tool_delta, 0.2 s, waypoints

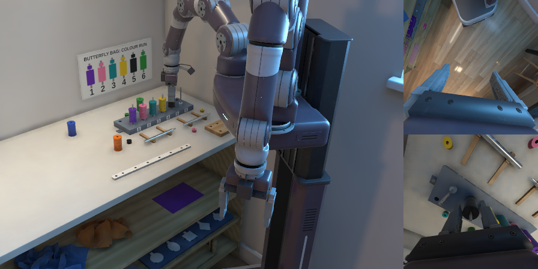R -106 821 1831, 0 100 0, 0 0 -100, 42. L 125 665 824, 0 100 1, 95 0 -31, 94. Base. Camera 1704, 2 48 88, 100 -4 0

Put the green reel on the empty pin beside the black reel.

R501501490500500500500 L500500500500500500500 B500500500
